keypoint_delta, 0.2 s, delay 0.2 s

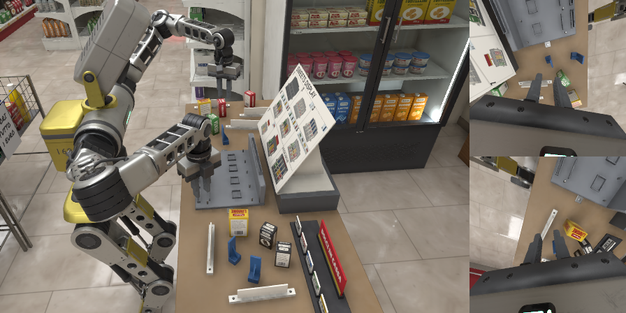R -99 655 701, 0 100 0, 77 0 64, 24. L -44 601 1176, -1 100 0, -93 0 36, 23. Base. Camera 844, -1 61 79, 100 1 0

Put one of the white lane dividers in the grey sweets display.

R515590450492500522512500476 L535568555502500467500500535 B500500500
